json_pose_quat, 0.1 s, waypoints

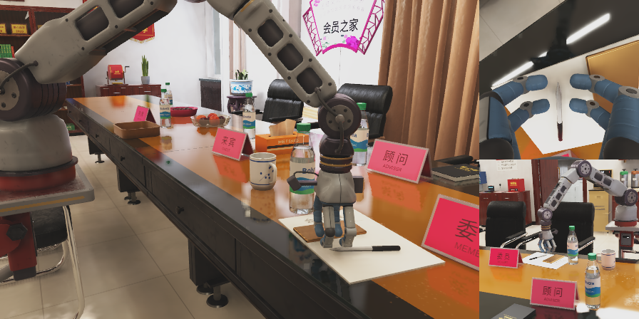R 776 -409 25, 0 0 -100, 48 88 0, 26, tips 18 -21 130, 18 21 130, -18 21 130, -18 -21 130. Camera 275 -944 373, 47 85 -24, 87 -49 -1
{"arm": {"position": [0.776, -0.409, 0.025], "rotation": [0.002, -0.247, -0.969, -0.001], "gripper": 0.026, "thumb": [0.018, -0.021, 0.130], "index": [0.018, 0.021, 0.130], "middle": [-0.018, 0.021, 0.130], "ring": [-0.018, -0.021, 0.130]}}

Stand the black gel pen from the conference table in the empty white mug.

{"arm": {"position": [0.776, -0.410, 0.018], "rotation": [0.040, -0.247, -0.968, -0.011], "gripper": 0.022, "thumb": [0.018, -0.019, 0.130], "index": [0.018, 0.018, 0.129], "middle": [-0.018, 0.018, 0.129], "ring": [-0.018, -0.018, 0.129]}}
